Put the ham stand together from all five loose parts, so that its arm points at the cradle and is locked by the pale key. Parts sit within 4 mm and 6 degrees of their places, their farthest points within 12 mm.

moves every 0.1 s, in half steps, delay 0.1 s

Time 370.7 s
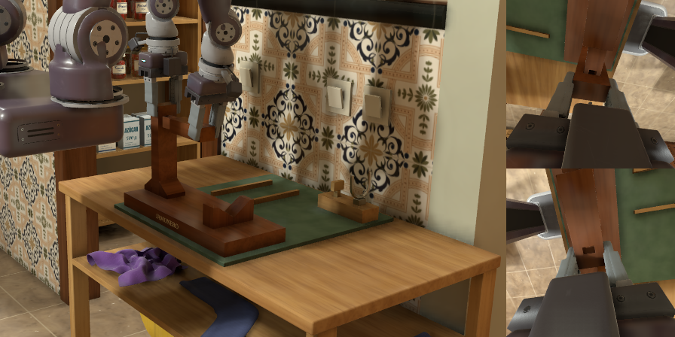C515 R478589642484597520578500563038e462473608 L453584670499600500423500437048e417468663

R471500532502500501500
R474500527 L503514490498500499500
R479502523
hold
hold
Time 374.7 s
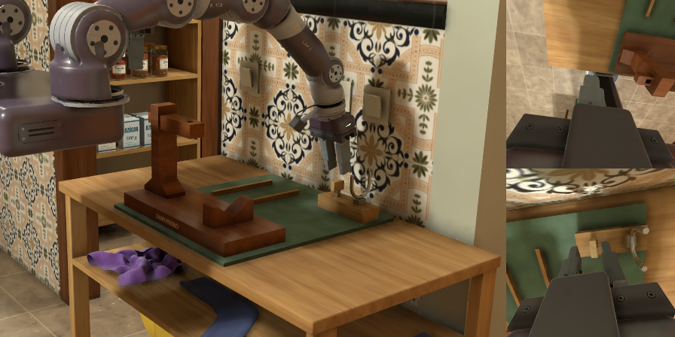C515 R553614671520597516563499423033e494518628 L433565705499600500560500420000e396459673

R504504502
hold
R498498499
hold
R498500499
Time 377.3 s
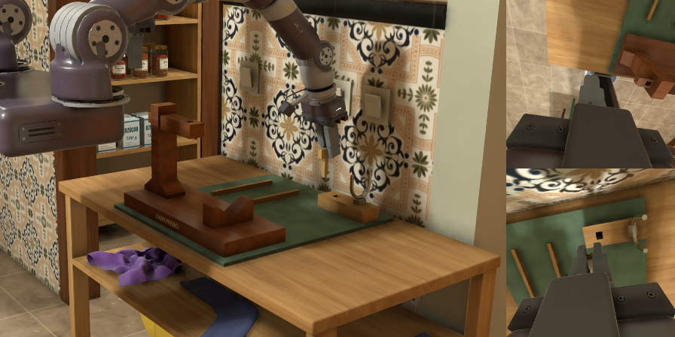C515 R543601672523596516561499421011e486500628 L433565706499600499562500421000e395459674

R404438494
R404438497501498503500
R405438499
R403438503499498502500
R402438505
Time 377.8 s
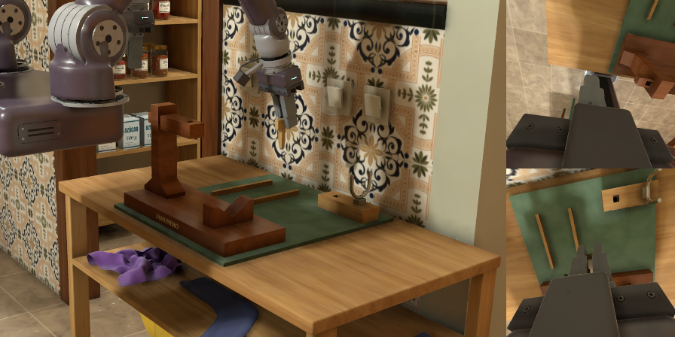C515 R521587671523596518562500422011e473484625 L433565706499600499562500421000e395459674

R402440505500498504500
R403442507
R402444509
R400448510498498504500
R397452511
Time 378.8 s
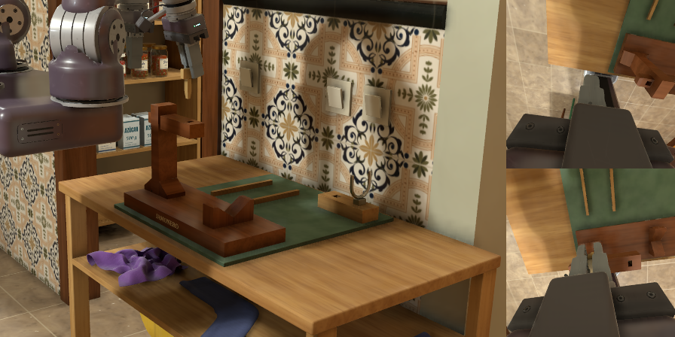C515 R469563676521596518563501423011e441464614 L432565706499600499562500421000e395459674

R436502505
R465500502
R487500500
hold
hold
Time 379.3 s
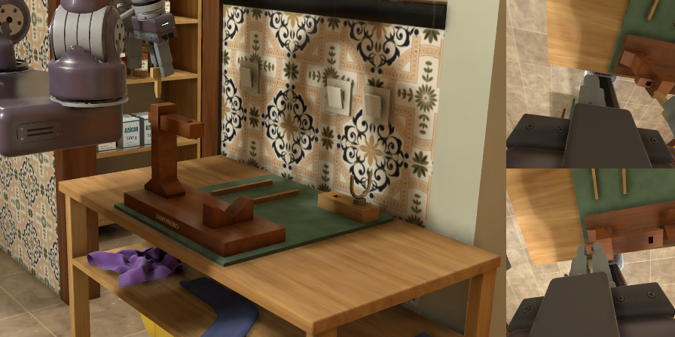C515 R456563678521596517563500422011e436464615 L432565706499600499562500421000e396459674

hold
hold
R499508497
R500518496500498500500
R500528496
R499534497
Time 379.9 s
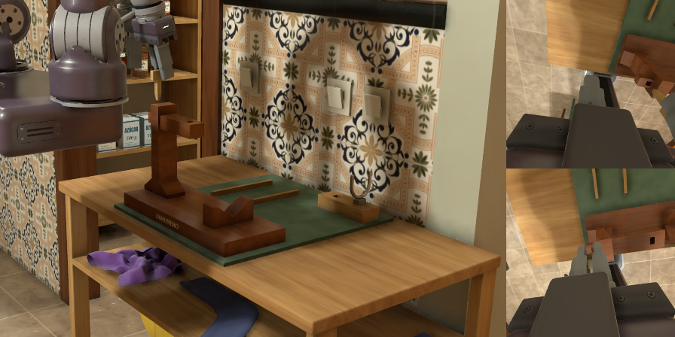C515 R456565678521596517563500422011e436465616 L432565706499600499562500421000e396459674

R499532497
R499526497
R499524497
R499526497
R499530497
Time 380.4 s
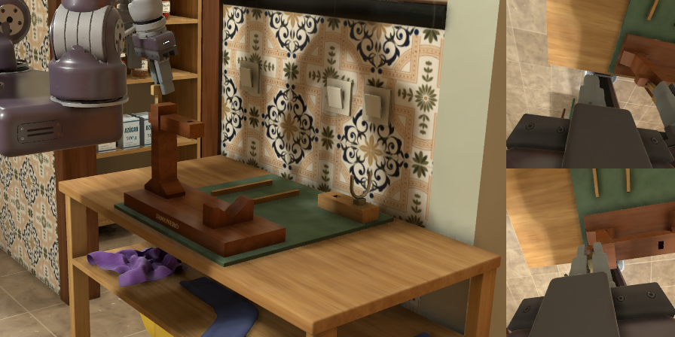C515 R456573678520596517563500423011e437468620 L433565706499600499562500421000e396459674

R501534498
R501526498
R501516498
hold
hold
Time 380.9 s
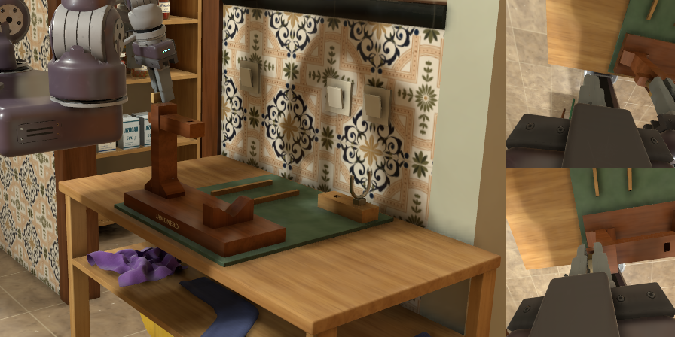C515 R456577678520596517563500423011e437470623 L432565706499600500562500421000e396459674

hold
hold
L502498501
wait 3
R500506500
R500500500500500500512
hold
hold
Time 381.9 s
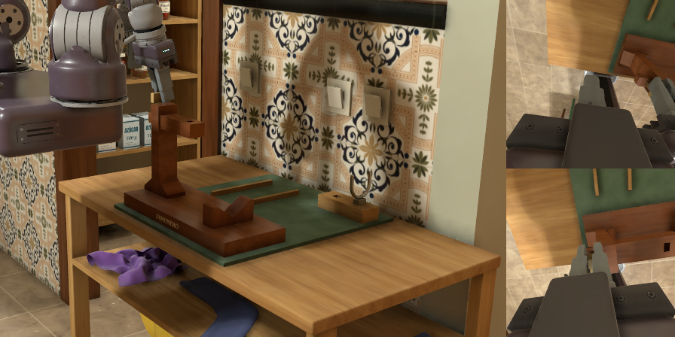C515 R456577678520596517563500423021e437470623 L433565706499600499562500421000e396459674

hold
R499496497
R498476495
R502456492 L501500494
R533456486 L511502474
R568470479 L522506450
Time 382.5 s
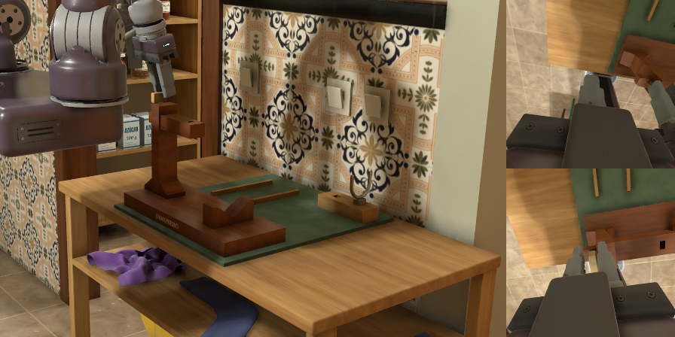C515 R457571678520596517564500423023e438467618 L433565706499600499562500421000e396459673

R595484476 L537510427
R604494476500502500521 L548512410
R606508475499502502500 L552512403500500500500
R604516476 L548512406
R602526475 L538510420
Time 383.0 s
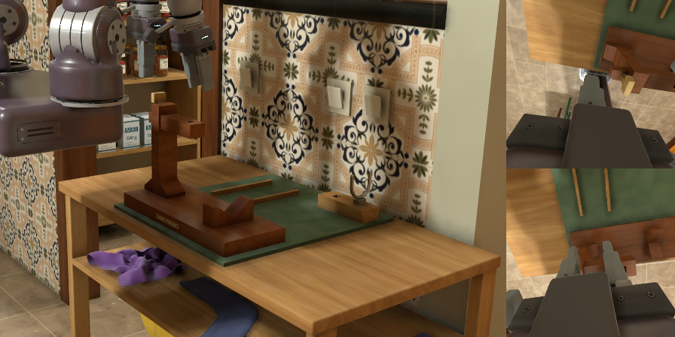C515 R482570672519597516563501422044e450467617 L444568686498600501562502422000e402460666

R599534476 L527508440
R596542474498502499500 L513504466
R593544475
R591548474
R593550475
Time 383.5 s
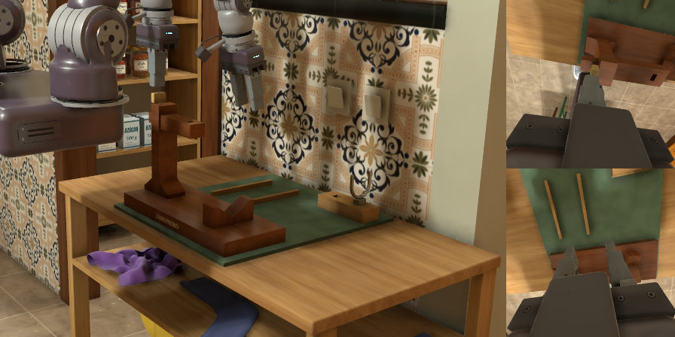C515 R505579666518597515562501422044e463474619 L449570676499600500562501422000e405461663

R592552476498502499500
R592552476
R593550479
R594548480
R594546482500502500500
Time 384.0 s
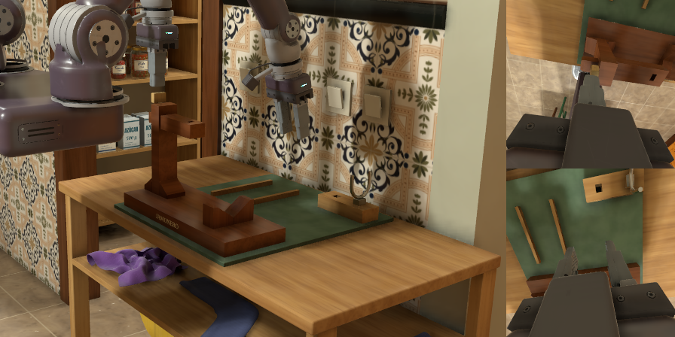C515 R529592660518597514562500421044e480487621 L449570676499600500562501422000e405461663

R595544483
R594540485
R589536486
R574530489499502497500
R554522492
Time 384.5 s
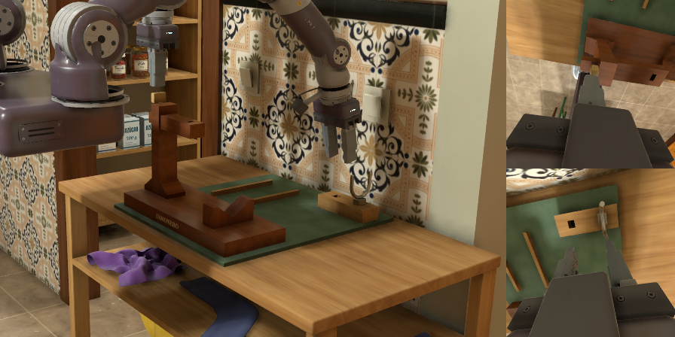C515 R554603655517598514561501421044e495506619 L449570676499600500562501422000e405461663

R527510496
R507502499
hold
hold
R497498501500500500500
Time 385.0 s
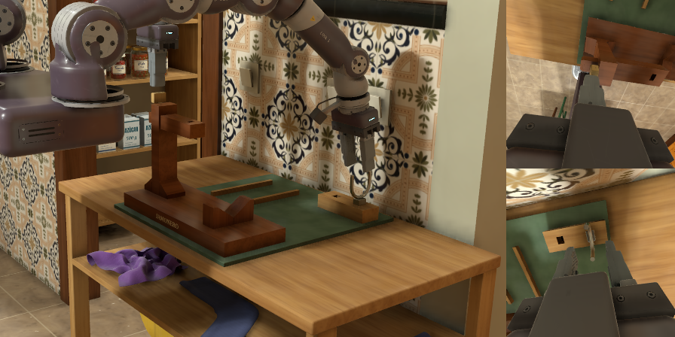C515 R561607654518598513561500420044e499514619 L449570676499600500562501422000e405461663

hold
hold
hold
L496498500
hold
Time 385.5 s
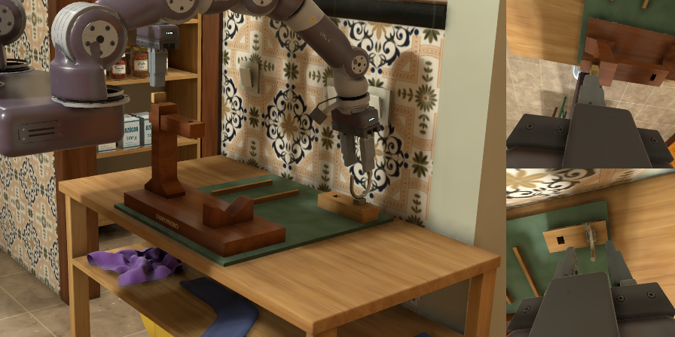C515 R561607654517598513561500420044e499514619 L449570676499600500562501422000e405461663

hold
hold
R499516502 L498512499
R501534503 L498524499
R501546503 L498530499
R503550504 L498530499
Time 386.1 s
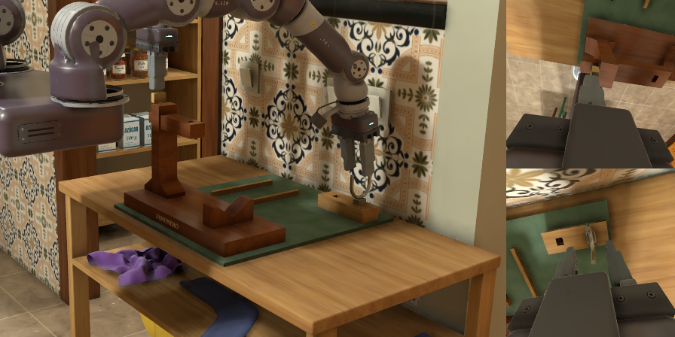C515 R562611655517598513561500420044e500520620 L449573676499600500562501422000e407462664

R501552503 L496534500
R503552504 L497540501
R504548505 L497540501
R503540504 L497538501
R501520503 L496526500
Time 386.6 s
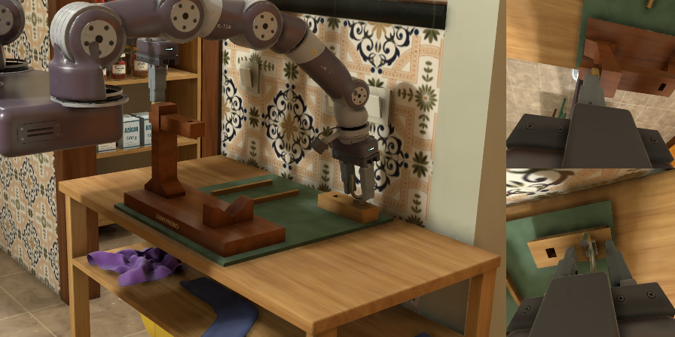C515 R563624655517598513561500420044e501531620 L449579675499600500562501422000e411465665

R499506502
L497526501
R500500500500500500463
hold
hold
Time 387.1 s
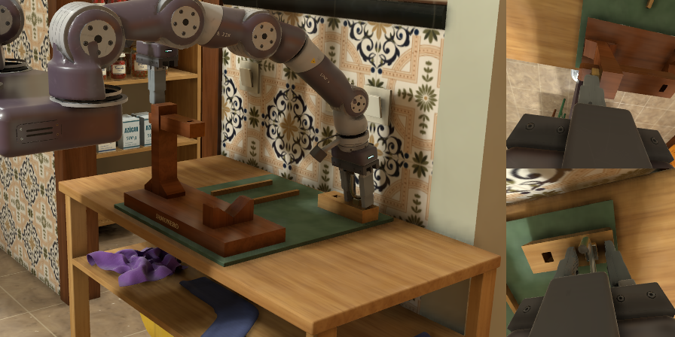C515 R563627655518598513561500420027e501534620 L449579675500600500562500421000e412465665

hold
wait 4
R504500505
hold
hold
R503476504 L497522501
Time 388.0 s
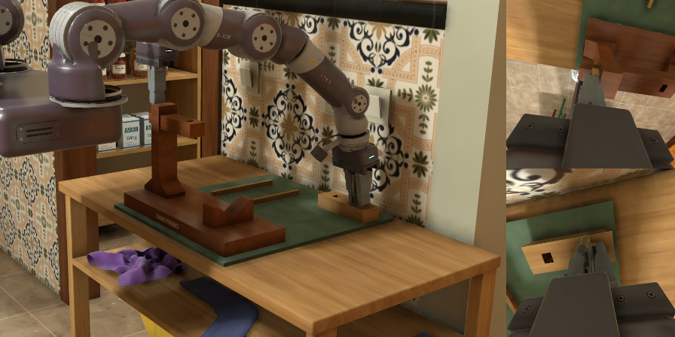C515 R563627656517598513561500420017e501535620 L449579675500600500562500421000e412465665

R501450503 L497518501500500500500
R487426502 L497516501
R468416501
R438418497
R417428494
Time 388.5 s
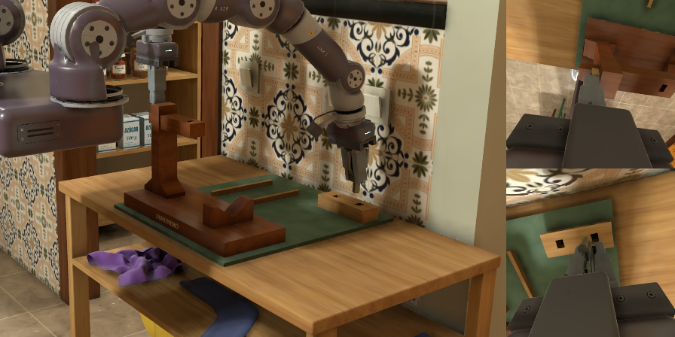C515 R559612656518597514560500420017e499520620 L449579675500600499562500421000e411465665

R406434493
R404436494
R404436494e444404495 Le509508500
R404438494
R402440493497498501500
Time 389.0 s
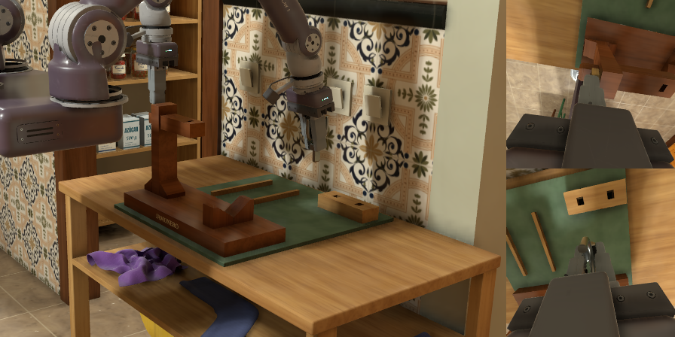C515 R533593654518597514561500420017e483488619 L449579675500600499562500421000e411465665

R402442493
R400442492
R400444492
R399448494
R396454495498498504500
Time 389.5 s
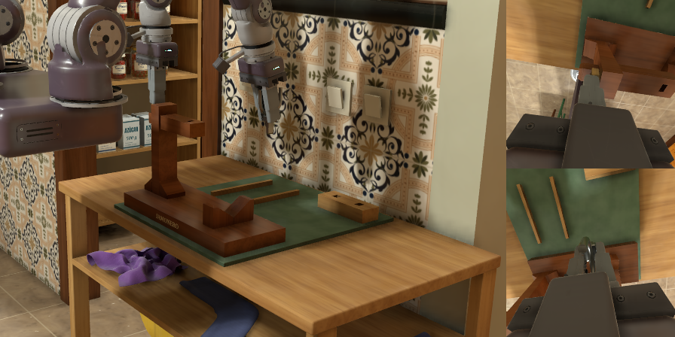C515 R510580652519597513561499421017e468473615 L449579675500600499562500421000e411465665

R395460494
R392468495
R392478495498498504500
R398488496
R415496498
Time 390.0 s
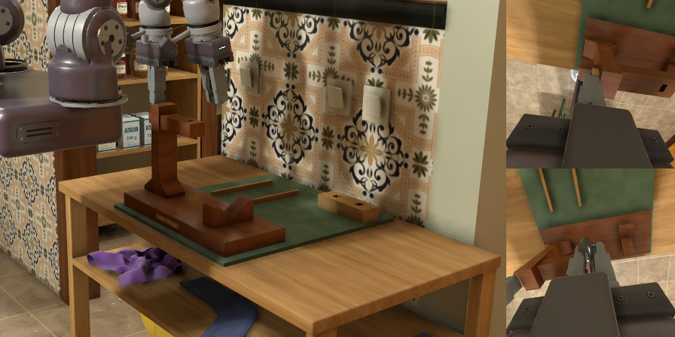C515 R483572651518598513562499422017e450463608 L449579675500600499562499421000e411465665

R435500499
R464500499
hold
R499500502499500502500
hold
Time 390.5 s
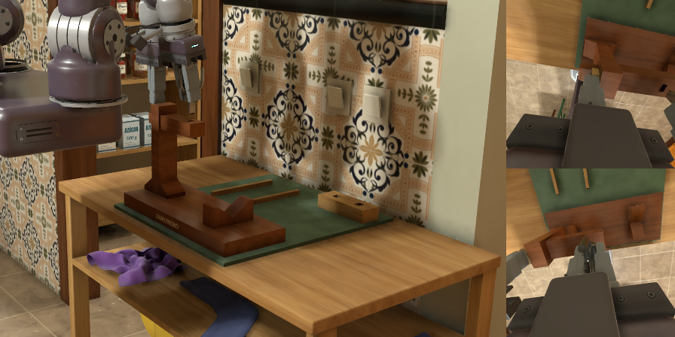C515 R471572651517598513562499422017e443461605 L449579675500600499562499421000e411465665

hold
R501506503
R499516502503500499500
R500520500
R500520500
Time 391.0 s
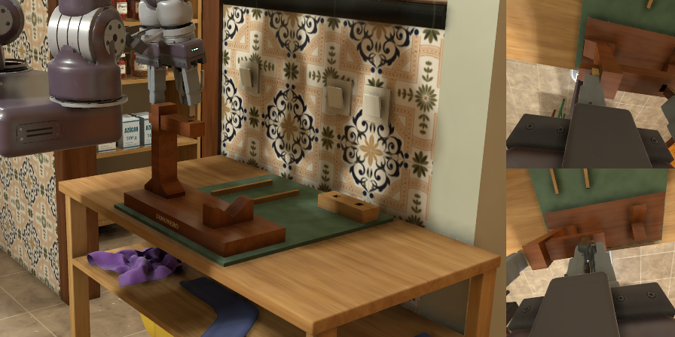C515 R471574651517598513562500422017e444463607 L449579675500600499562499421000e411465665

R502520501
R501524503
R501528503
R501532503
R501534503
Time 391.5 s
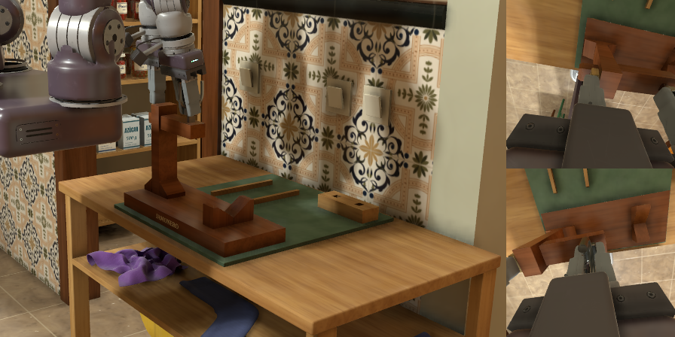C515 R471579651517598513562500422017e445465610 L449579675500600500562500422000e411465665

R503530504
R503520504
hold
hold
R503504504
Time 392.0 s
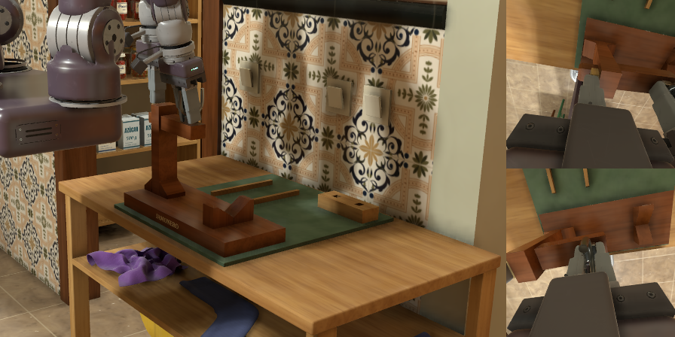C515 R471583651517597514562500422017e446467612 L449579675500600500562499422000e411465665

R503498504500500500519
R503498504
hold
hold
R502496501
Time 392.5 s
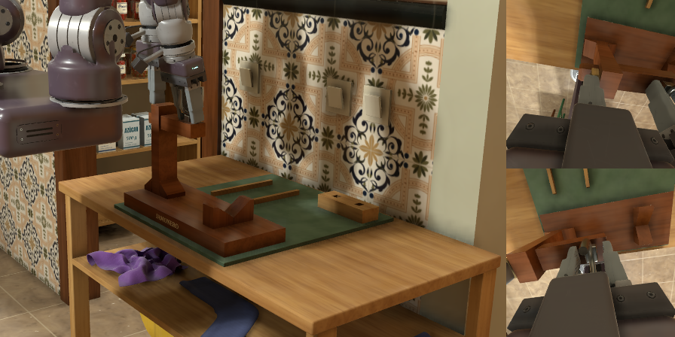C515 R472582651517597514563500422036e446467612 L449579675500600499562499422000e411465665

R502478501
R499456502 L497514501
R499438502 L497496501
R503428499500500500540 L495476504500500500540
R508428489500500500540 L485456519501498498540
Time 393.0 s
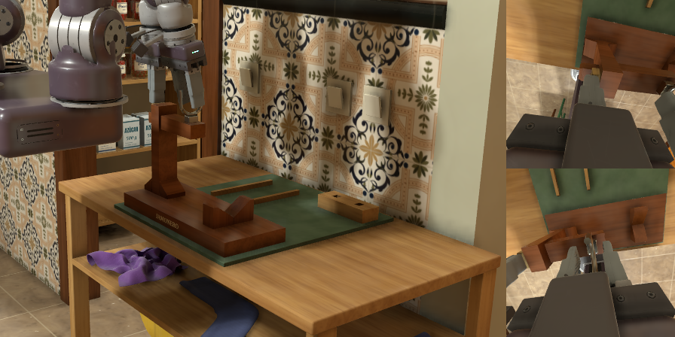C515 R472572651517597514562500422036e444462606 L449579676500600499562500421000e411465665

R518434471500500500540 L470448536501498498540
R534456448500500500522 L455454551501500498540
R551478430 L448464559502500501540
R559490423 L457474554502500501514
R558492425 L469482540
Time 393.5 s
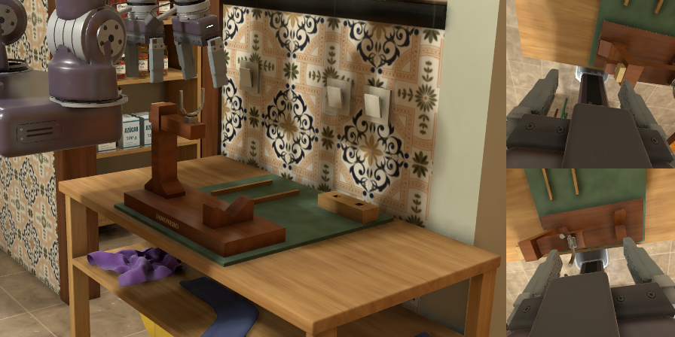C515 R482560638517597515563501422093e440457591 L439567688501600499563499422094e397458667

R547494437e506490485 L483490523e489498503
R534496453 L492496507e497500501
R517498473 Le502500501
R506500489
hold
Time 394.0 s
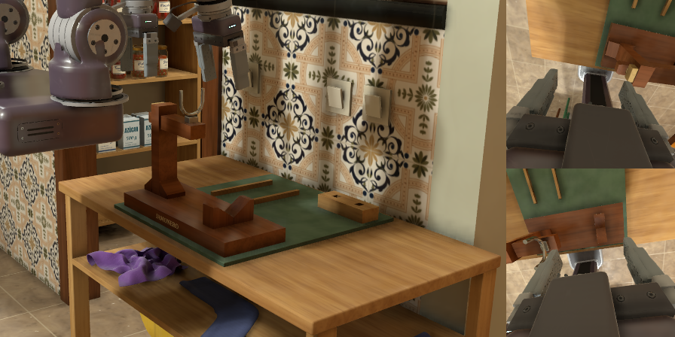C515 R490559628517597515563501422093e441455588 L437566691501600500562499422094e395458667

R499500497498500499500
hold
R497502501499500502460
R498514512502500508460
R498528526508500515460
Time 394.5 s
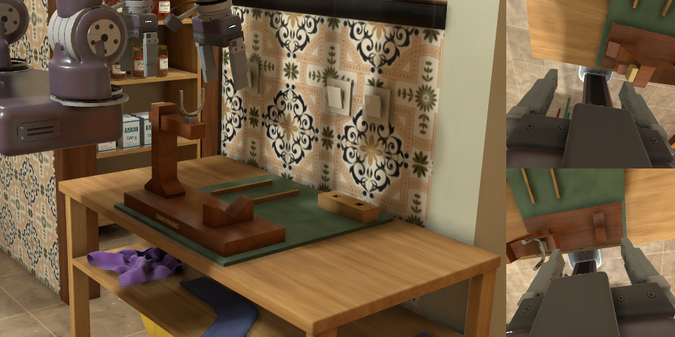C515 R490560629515598514563502422055e443455590 L436566691501600500562499422094e395458667

R497544539510498524460
R497554548512498529460
R497558553514498533483
R496558554517498532500
R491556552516498529500
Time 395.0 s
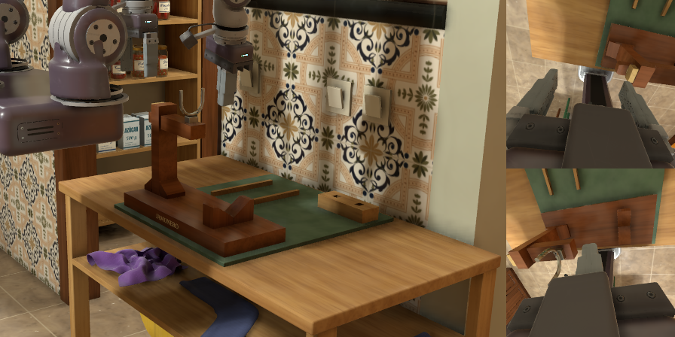C515 R489574641490596525560526425000e461464602 L437566691501600500562499422094e395458667

R485552549512500524500
R480542542509500516500
R474536536505500507500
R471528530
R472524523502500501500
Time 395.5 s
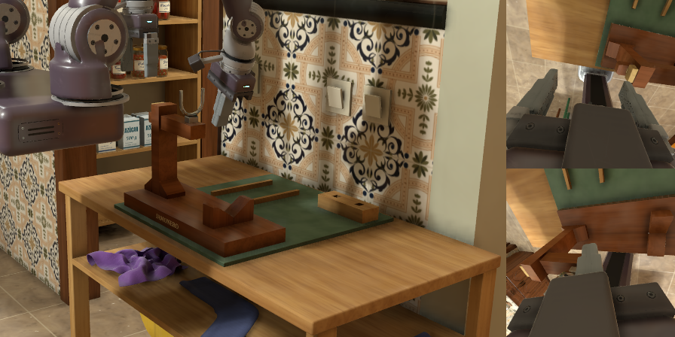C515 R485585651477593530556538427000e469472610 L437566691501600500562499422094e395458667

R481514515
hold
hold
hold
hold
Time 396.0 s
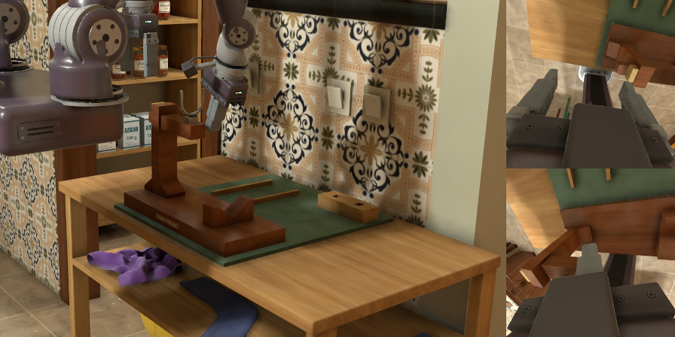C515 R482588654477592531556539427000e469475614 L437566691501600500562499422094e395458667

hold
R496498498
hold
R497498496
hold
hold
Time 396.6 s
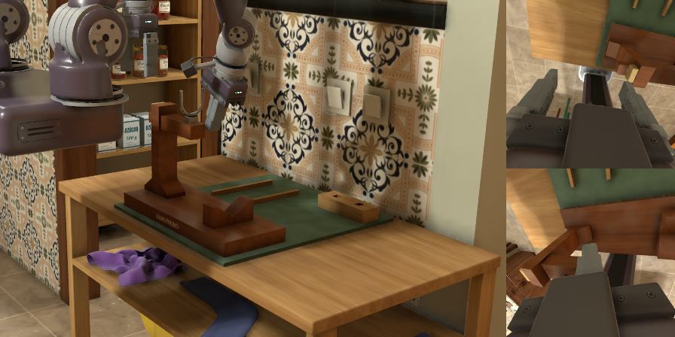C515 R482587654477592531556539427000e469475613 L437566691501600500562499422094e395458667

R493498496
R489500494
R489500492
R489500492
hold
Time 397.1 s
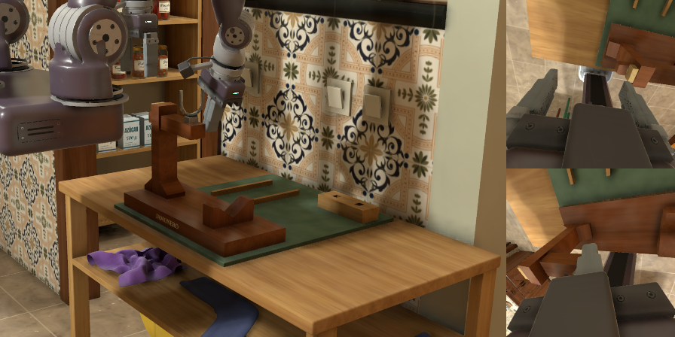C515 R480588652477592531556539427000e468474613 L437566691501600500562499422094e395458667

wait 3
R496500498
hold
R499498497
R511490492
R524482485
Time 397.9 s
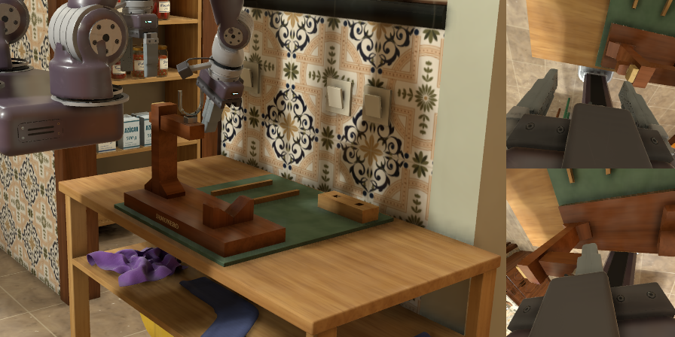C515 R481587652477592531556539427000e468474612 L437566691501600500562499422094e395458667

R534470470
R539462457500500500540
R543452446500500500540
R546446439500500500540
R546442434500500500540
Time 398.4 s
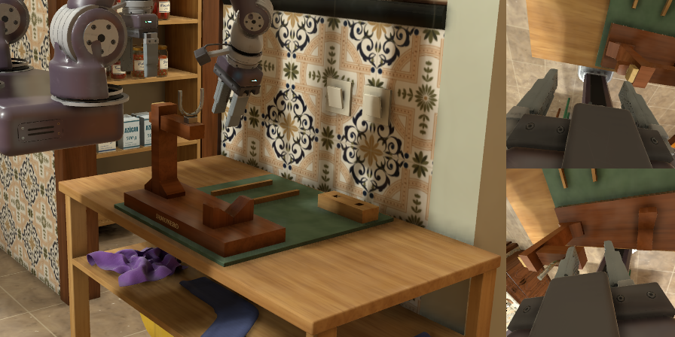C515 R490578642477592531556539427054e469470605 L437566691501600500562499422094e395458667

R545444436498500499536
R538454446
R528466460
R515482481
R504494493
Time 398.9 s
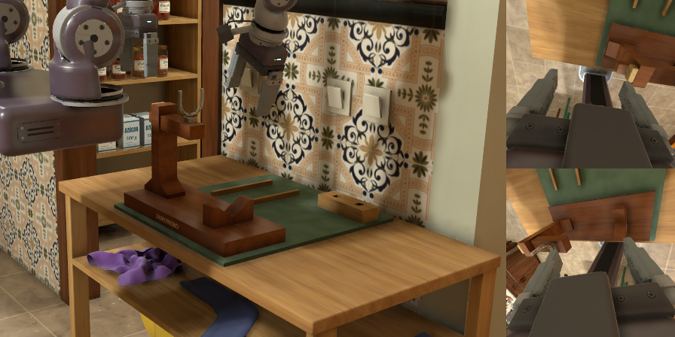C515 R500567629477592531556539427094e468465595 L437566691501600500562499422094e395458667

hold
hold
hold
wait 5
L496498498
hold
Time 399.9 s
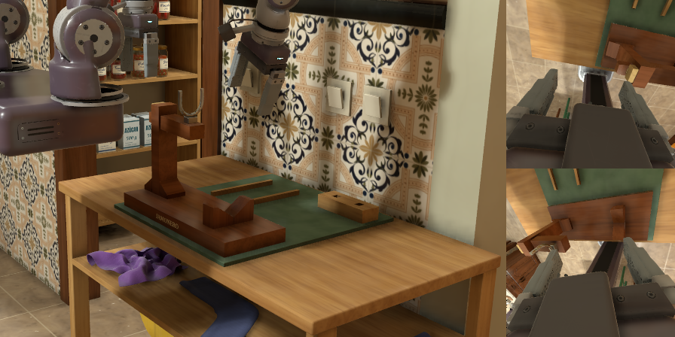C515 R501567628477592531556538427094e468465594 L437566691501600500562499422094e395458667

hold
hold
hold
hold
hold
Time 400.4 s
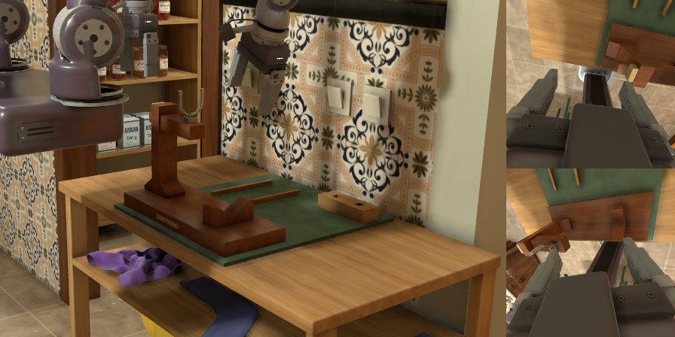C515 R501567628477592531556538427094e468465594 L437566691501600500562499422094e395458667

hold
hold
hold
hold
hold
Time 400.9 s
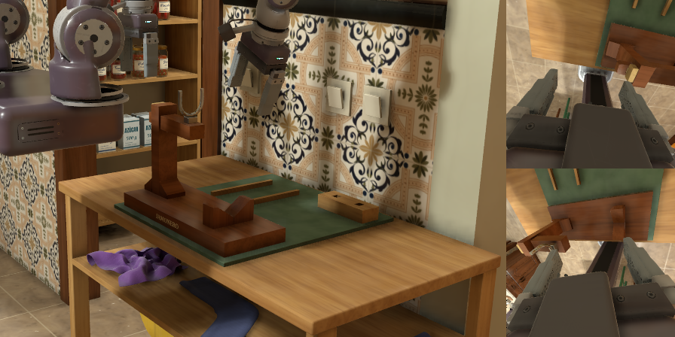C515 R501567628477592531556538427094e468465594 L437566691501600500562499422094e395458667

done
